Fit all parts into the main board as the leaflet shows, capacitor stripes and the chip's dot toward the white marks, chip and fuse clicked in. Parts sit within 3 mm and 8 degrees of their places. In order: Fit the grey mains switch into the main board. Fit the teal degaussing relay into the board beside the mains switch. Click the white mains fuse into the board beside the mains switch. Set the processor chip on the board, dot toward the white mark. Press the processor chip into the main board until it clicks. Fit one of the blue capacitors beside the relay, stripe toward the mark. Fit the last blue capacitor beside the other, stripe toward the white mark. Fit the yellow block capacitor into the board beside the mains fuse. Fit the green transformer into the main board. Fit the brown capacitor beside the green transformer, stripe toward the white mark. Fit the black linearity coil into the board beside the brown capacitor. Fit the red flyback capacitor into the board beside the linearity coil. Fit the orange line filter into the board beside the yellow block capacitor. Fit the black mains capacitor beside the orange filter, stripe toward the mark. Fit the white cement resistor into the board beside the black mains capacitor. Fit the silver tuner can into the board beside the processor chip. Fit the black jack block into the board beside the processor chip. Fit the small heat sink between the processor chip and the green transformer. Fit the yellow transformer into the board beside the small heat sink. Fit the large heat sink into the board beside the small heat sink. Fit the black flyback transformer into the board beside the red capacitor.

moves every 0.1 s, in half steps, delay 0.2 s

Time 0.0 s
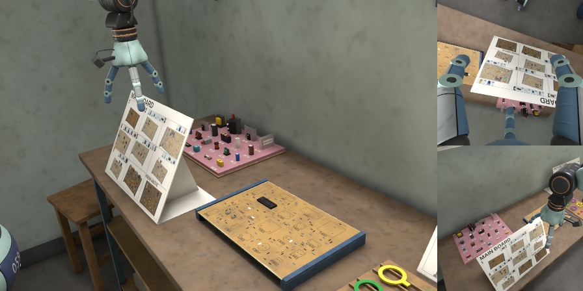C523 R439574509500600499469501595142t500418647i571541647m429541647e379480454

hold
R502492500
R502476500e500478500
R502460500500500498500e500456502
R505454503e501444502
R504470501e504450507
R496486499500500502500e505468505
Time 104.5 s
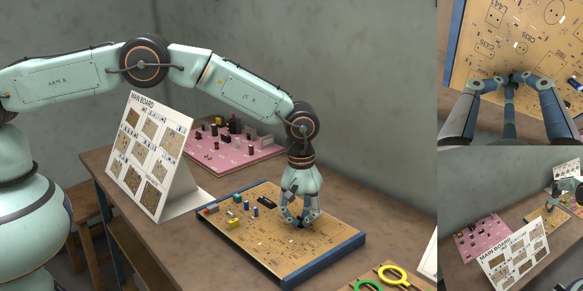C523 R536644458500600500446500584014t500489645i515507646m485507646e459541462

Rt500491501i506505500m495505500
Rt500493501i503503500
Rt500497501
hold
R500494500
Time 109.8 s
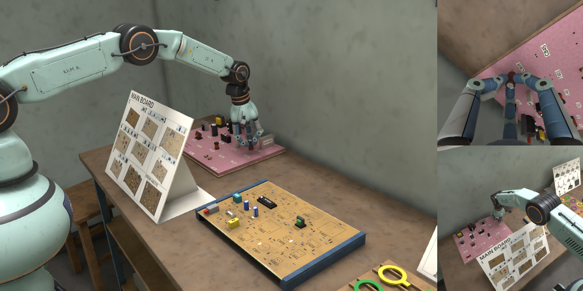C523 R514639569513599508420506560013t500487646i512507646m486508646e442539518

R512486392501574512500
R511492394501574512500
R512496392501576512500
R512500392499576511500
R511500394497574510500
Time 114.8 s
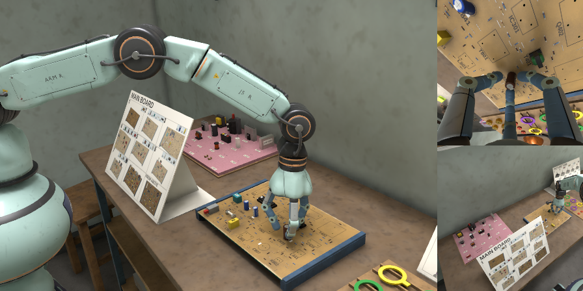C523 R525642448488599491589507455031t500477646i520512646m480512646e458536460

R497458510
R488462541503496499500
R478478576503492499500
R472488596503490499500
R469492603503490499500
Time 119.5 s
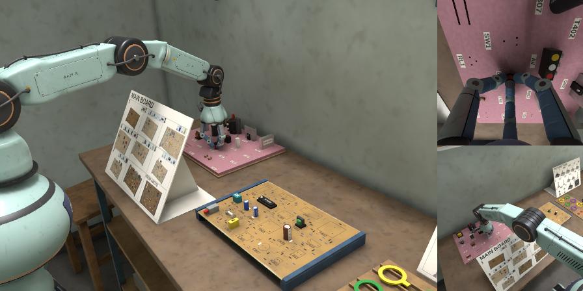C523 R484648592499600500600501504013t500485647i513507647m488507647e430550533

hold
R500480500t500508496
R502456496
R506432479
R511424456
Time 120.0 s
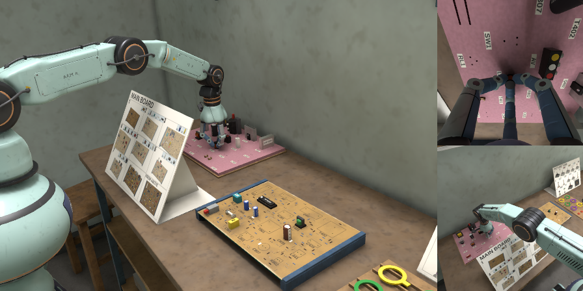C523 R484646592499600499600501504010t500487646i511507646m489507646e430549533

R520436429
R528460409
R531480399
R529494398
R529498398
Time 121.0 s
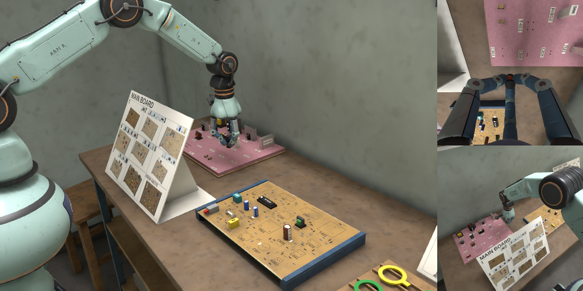C523 R496629549499600500600501505010t500487646i511507646m489507646e438515510

R530500396
R531500397
R531500397i490492494
R530500396
R530500396
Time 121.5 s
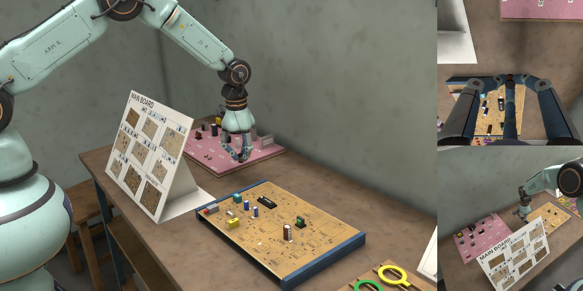C523 R504629521499600500600501505010t500487646i511507646m489507646e442511496

R531500394
R531500394
R530500396
R531500397
R531500397
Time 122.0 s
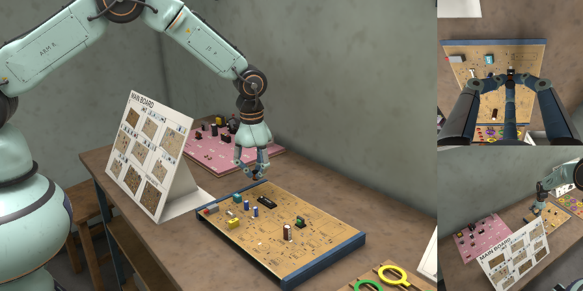C523 R513629492499600500600501505010t500487646i512506646m489507646e447510481

R530500396500498500500
R529500398
R530500396
R530500396498500499500
R531506394
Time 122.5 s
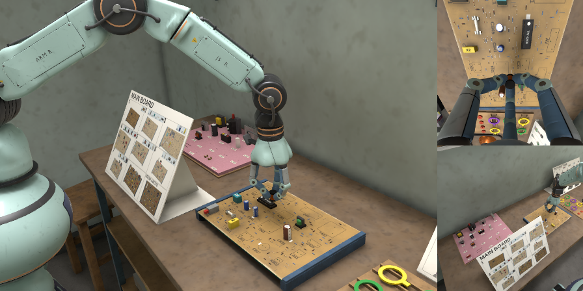C523 R521629464499600501600501506010t500487646i512506646m489507646e451515466

R530516401
R523534422
R516548445
R510546471499500497500
R502534492
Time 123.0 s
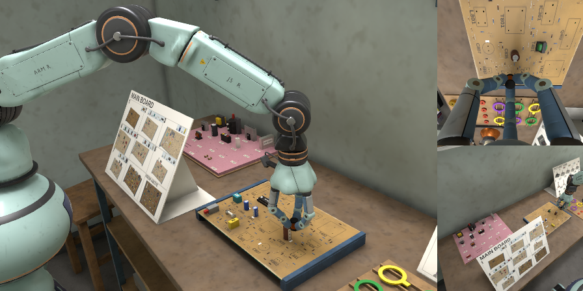C523 R529633437499600501600501506010t500487646i512506646m489507646e455527452

R500518500
R499506502
hold
hold
hold
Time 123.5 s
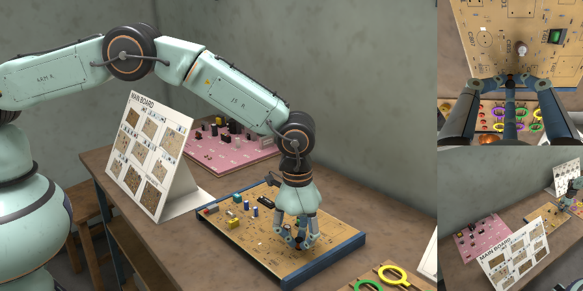C523 R530641434500600500600500506010t500487646i512506646m489507646e456533449

R500502500
R502508501
R502510501502498501500
R500510500
R500510500
R500508500
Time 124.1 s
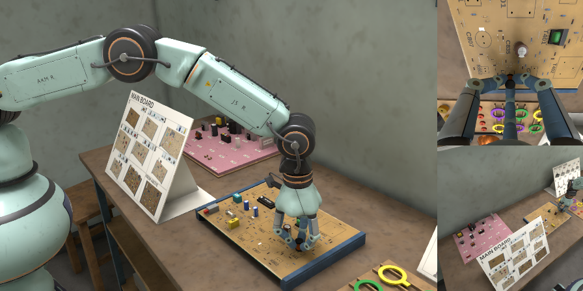C523 R530642434500600501600500507010t500487646i512506646m489507646e457534449

R499506502
R500506500
R500508500
R500506500
hold
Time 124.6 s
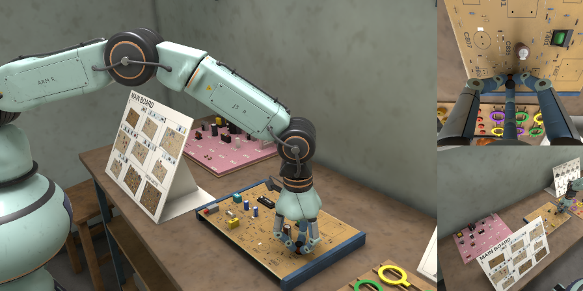C523 R530644434500600501600500507010t500487646i512506646m489507646e457536449

hold
Rt500505498i494496497m505497497
Rt500501500i499500500m501500500
Rt500498500i502501500m498501500
Rt500496500i504502500m497502500
Rt500491500i508504500m492504500
Rt500491500i508504500m491504500
Rt500494500i505503500m494503500
hold
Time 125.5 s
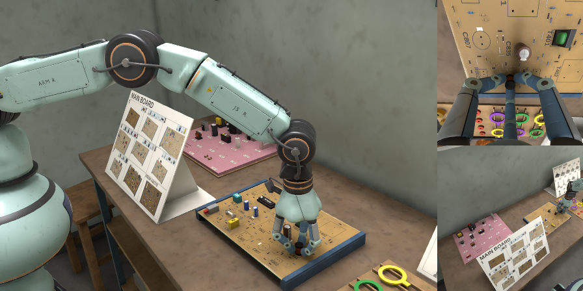C523 R530645434500600501600500507019t500482646i515509646m486509646e457537449

Rm499501501
hold
R500490500
R500468500
R492452516
R477454546
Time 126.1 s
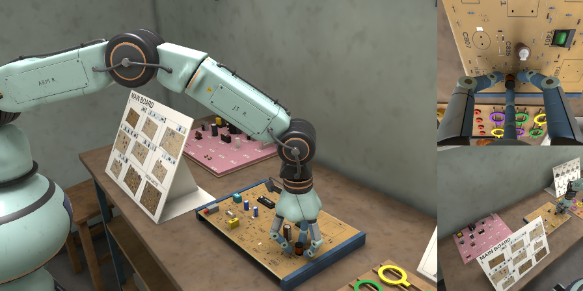C523 R530644434500600501600500507031t500476646i520511646m479512647e457536449

R467464575503500499500
R459480591
R456492597502502501500
R455498598502502501500
R455500598
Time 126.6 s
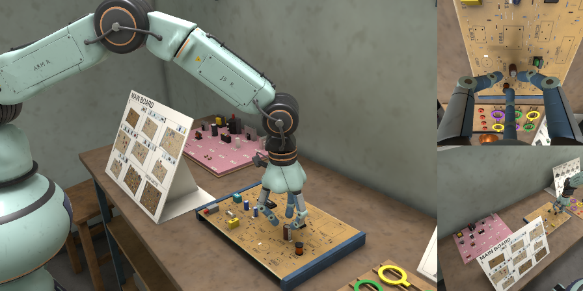C523 R523634448501600502600499507031t500476646i520511646m479512647e453520457

R456500597503500499500
R455500598504500500500
R455500598
R458500597
R457500599503500499500
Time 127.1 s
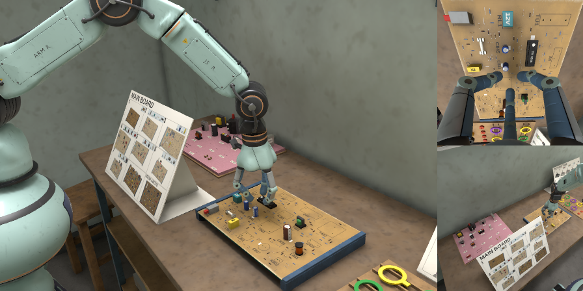C523 R511634475501600503600498506031t500476646i520511646m479512647e448510471

R454500600
R455500598504500500500
R456500597
R456500597
R455500598503500499500
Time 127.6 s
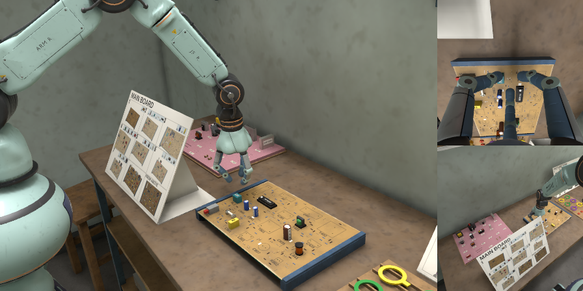C523 R499634502502600505600497506031t500476646i520511646m479512647e442505486

R455500598
R455500598504500500500
R457500599
R458500597503500499500
R456500597503500499500
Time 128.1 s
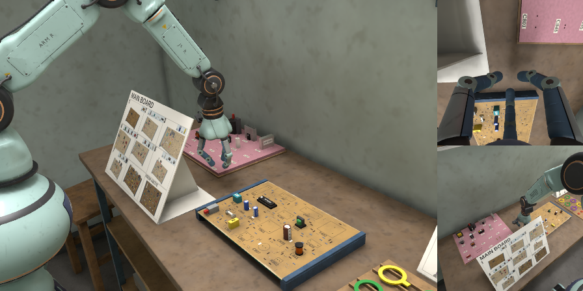C523 R487634529503600507600497506031t500476646i520511646m479512647e436503500

R455500598504500500500
R456500597
R455500598503500499500
R455500598
R454500600503500499500
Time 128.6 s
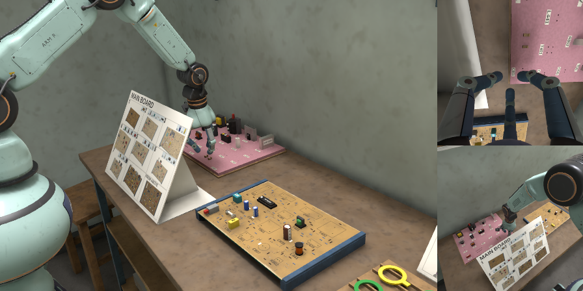C523 R475634556504600509600496506031t500476646i520511646m479512647e428505513

R455500598504500500500
R456500597
R456500597503500499500
R455500598503500499500
R455500598504500500500
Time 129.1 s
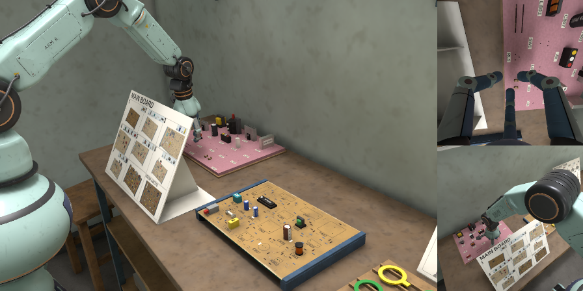C523 R463634583504599510600495505031t500476646i520511646m479512647e421511527

R456502597
R456504597503500499500
R459512591
R467526575503500499500
R479534550
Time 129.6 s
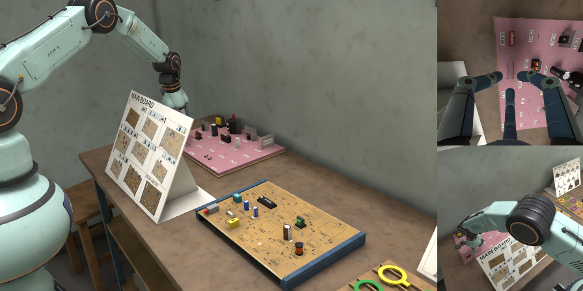C523 R450634610505599512600494505031t500476646i520511646m479512647e412523539

R490534524503500499500
R499526506
R500512500503500499500
hold
hold
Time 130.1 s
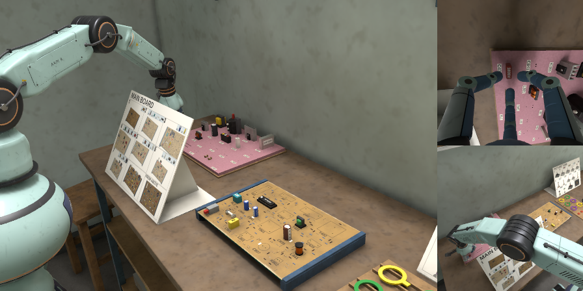C523 R445642622505599513600494505031t500476646i520511646m479512647e409536545

hold
hold
R501514498499498502500t500510501i492495501m510494500
R501528498t500511501i490495501m511494500
R501530498500498500500t500511500i490495500
R500520500t500504498i494497497m506496497
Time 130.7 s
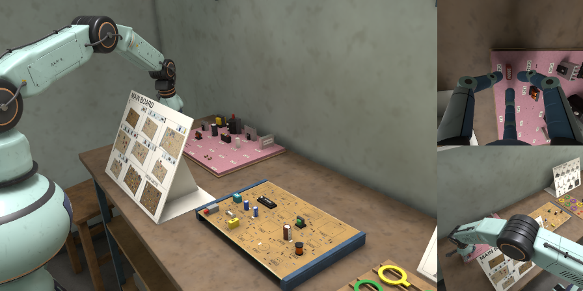C523 R445643621505599514600494505029t500478647i519511646m481511647e409536545

R500512500t500507496i491494495m509495495
Rt500507496i491493494m508495495
R500502500i493493495
Ri493493496
Rm506497497
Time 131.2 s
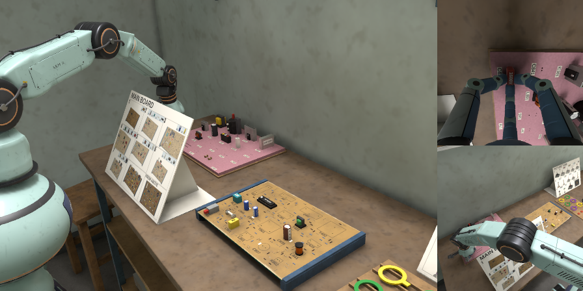C523 R445648621505599514600494506009t500487646i511508646m491505645e410540546

hold
hold
hold
hold
R501482498i493492496
R504460493
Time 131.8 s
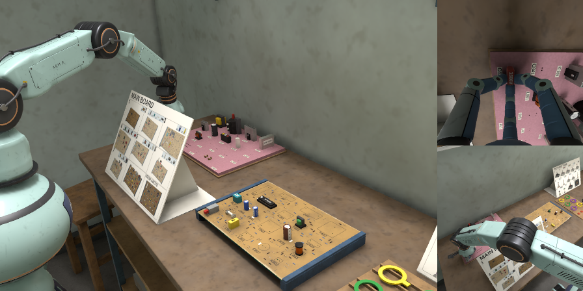C523 R445648621505599514600494506008t500487646i511508646m492505645e410540546

R518444469t500504498i496493497m503498498
R531442442
R541454422t500505498
R547470412t500506497i494494496m504498498
R549484406t500506498i495494497m503498499
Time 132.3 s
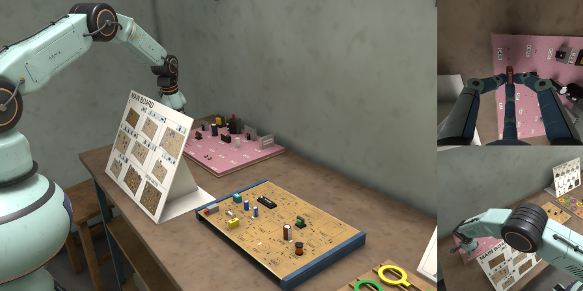C523 R450636612505599514600494506009t500486646i512507646m492505645e412527541

R550490404m502499499
R550496404
R550498404
R550500404
R551500403
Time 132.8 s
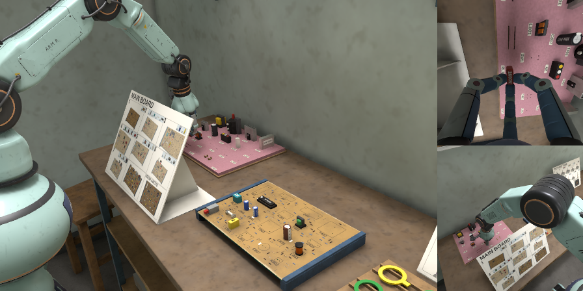C523 R463633587505599514600494506009t500486647i512507647m491505645e420513528

R550500404
R549500406
R550500404
R550500404
R552500405
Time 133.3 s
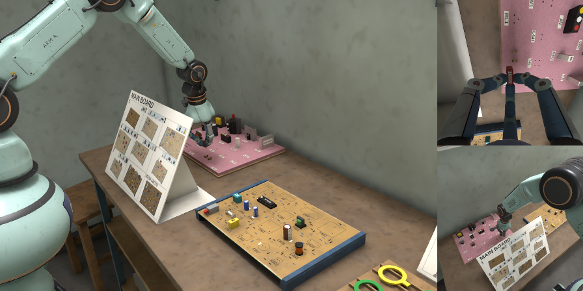C523 R477633561505599514600494506009t500486647i512507647m491505645e428506515

R550500404498500499500
R550500404
R551500403
R550502404
R549502406
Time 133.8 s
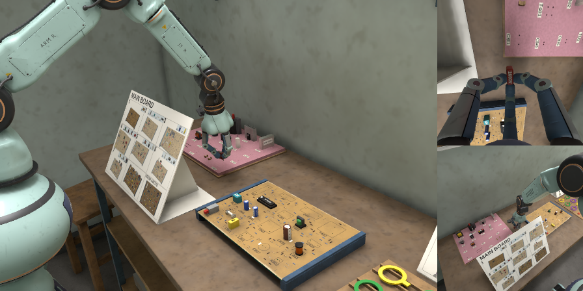C523 R491633534505599514600494506009t500486647i512507647m492505645e436505501

R549500406
R550498404
R550500404
R550500404t500506497m501498499
R549500406
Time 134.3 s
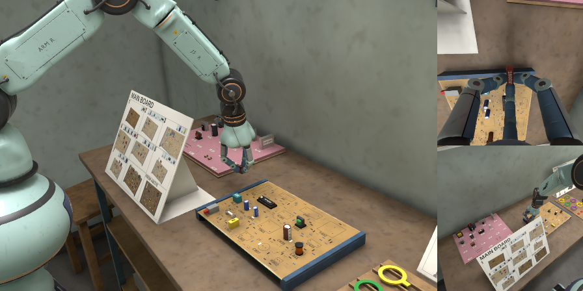C523 R505633508505599514600494506009t500486647i512507647m492505645e443506487

R549500406
R549500406
R550500404
R550500404499500497500
R550500404
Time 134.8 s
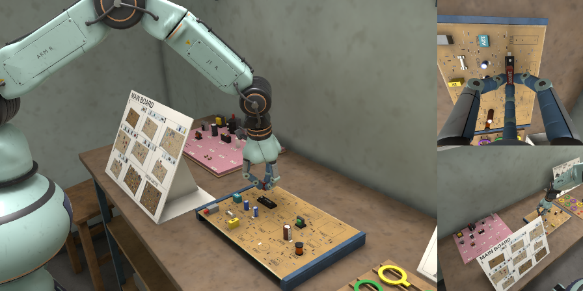C523 R518633482504599514600495506009t500486647i512507647m491505645e449512473

R549502406
R549504406
R550508404
R549512406
R543520419
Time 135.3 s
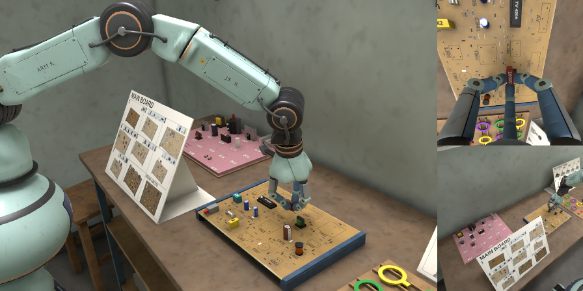C523 R532633456505599514600494506009t500486647i512507647m491505645e454524458

R534526437t500507497i494494496m503497498
R521532463t500508496i493493495m504497497
R508530488m505496497
R503518499t500507497i495493497m503498499
Rt500505498i496494498m501499500
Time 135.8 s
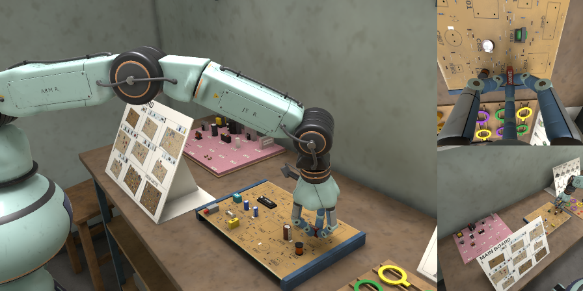C523 R541640439505599514600494506009t500486646i512507646m491504645e458544447

hold
Rt500506497i495494497
hold
hold
R500504500499500502500
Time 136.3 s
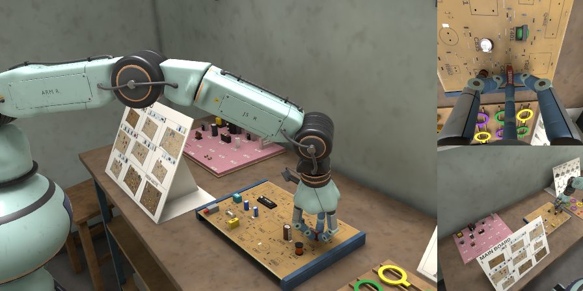C523 R541641439506599514600493506009t500486647i512507647m491505645e458546447

R501508498500502504500
R501510498500502504500
R501508498
R500508500
R500508500
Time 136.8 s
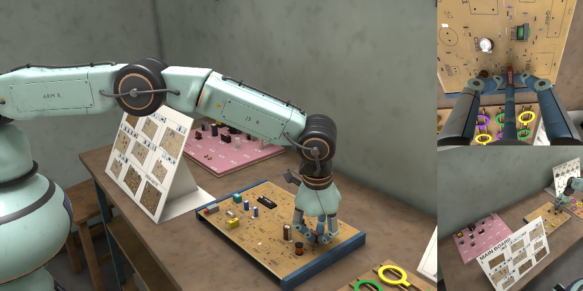C523 R541643439503599514600496505009t500486646i512507647m491505645e459550447

R500510500i494494496m502498498
R500500500t500507497i494493496m503497498
Ri493493496m504497498
hold
hold
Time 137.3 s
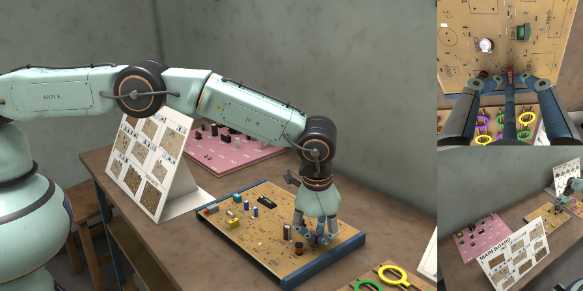C523 R541643439503599514600496505009t500486646i512507646m491504645e459551447

hold
hold
Rt501505498i495494497m501499499
R502502501504500500500
R502504501509500500500t501506497
hold
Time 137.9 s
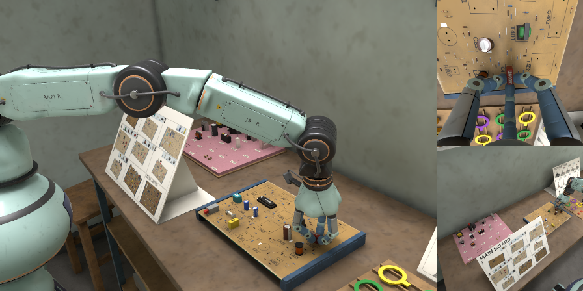C523 R541643439503599514600496505009t500486646i512506647m492504645e459551447

R499504502503502499500i494493496m503498498
R498502499t501507497i493493495m504497498
Ri492492495
R501502498t501507497
R503502499t501505498i495495497m501499500
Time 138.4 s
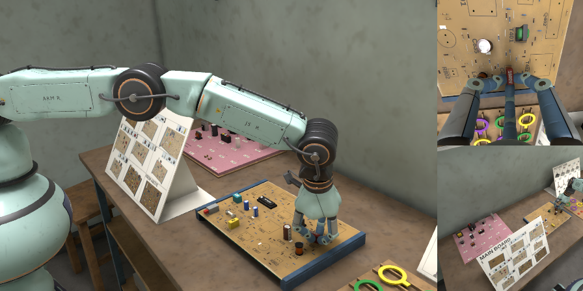C523 R541643439504598518600495505009t500487646i512506647m492504645e459552446

Rt501506498i494494496m501499499
R500504500t501506497i493493495m503498498
R499506502t501508497i492493495m504497498
R500508500t501507497
R502512501t501507497
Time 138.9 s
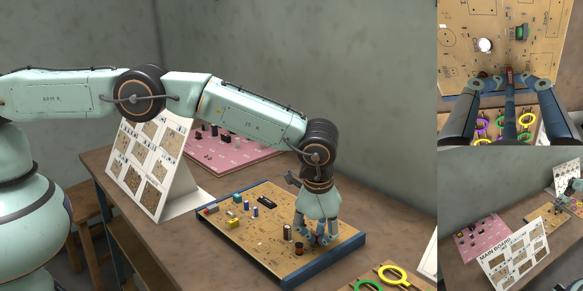C523 R541643439504598518600495505009t500486646i512506646m492504645e459553446

R502514501t501507497
R500500500
Rt501507497i493493496m501499499
hold
Rt501507497i492492495
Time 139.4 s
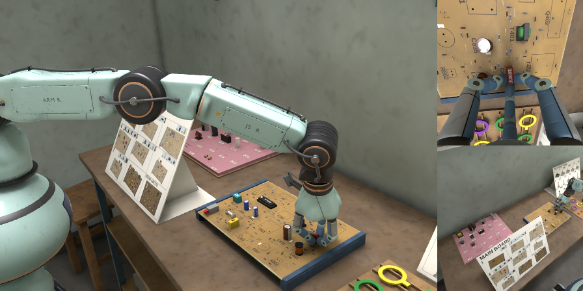C523 R541644439504598518600496505007t500487646i512507646m493503644e459553446

hold
hold
R500496500t501505498i494494497m499501501
R500494500t501505498
R500494500t501505498
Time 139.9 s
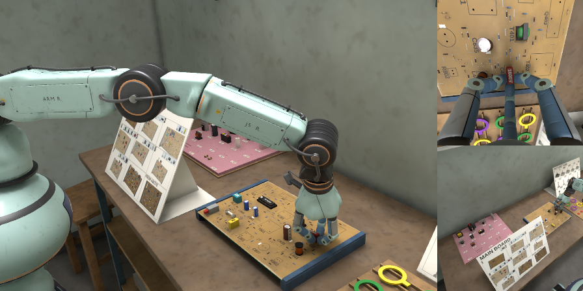C523 R541644439504598518600495505008t500487646i512507646m493503644e459553446

Rt500506497i493494496m503499498
hold
Ri494493496m501500499
R500498500
R500490500
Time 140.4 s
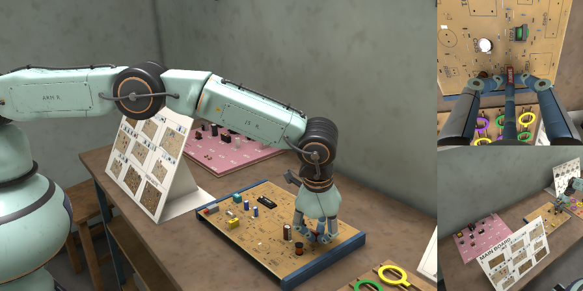C523 R541643439504598518600495504008t500487646i512507647m493504644e459552446

R500480500m501499499
R500476500
R500480500t501506497i493493495m502499499
R500488500i493492495
hold
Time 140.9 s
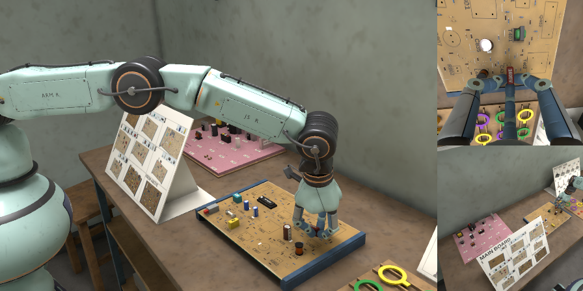C523 R541639439504598518600495504008t500487646i512507647m493504644e458549446

Rm502499499
hold
Rt501507497m502498499
R498500504 B500499500
R496500507 B500497500
R495500511 B500494500
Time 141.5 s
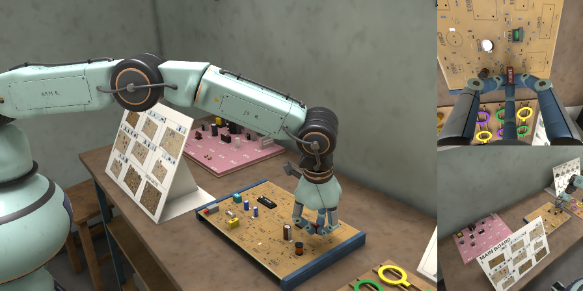C523 R541638439504598518600495504007t500487646i512507646m493503644e458547446

R492502512 B500491500
R490500515 B500489500
R487500521 B500488500
R486500524 B500487500
R486500524 B500486500
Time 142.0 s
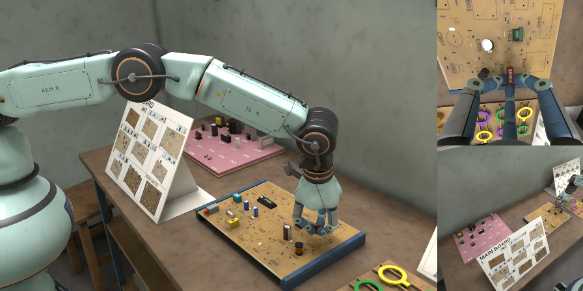C523 R541638439504598518600495504007t500487646i512507646m493503644e460542445

R486498524 B500485500
R484500523 B500485500
R485500526 B500485500
R485500526 B501485500
R487500522 B501486500
